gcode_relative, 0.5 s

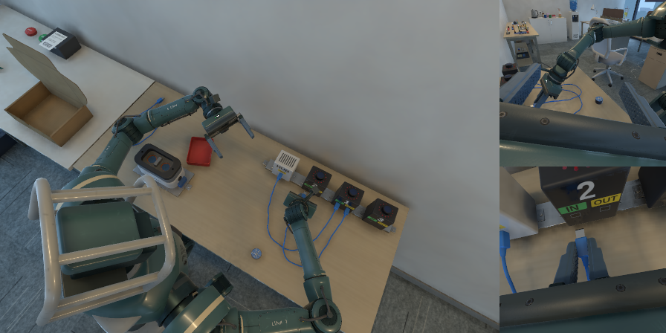R 598 -169 859, 63 16 -76, 26 -97 0, 15. L 470 81 1115, -22 -97 -7, -95 23 -20, 110. Base. Camera 140 -248 1889, 35 28 -89, 69 -72 5

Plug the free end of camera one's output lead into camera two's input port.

T1 G91 G1 X8.2 Y3.6 Z-1.1 A0.0 B0.0 C-0.7 S0.0
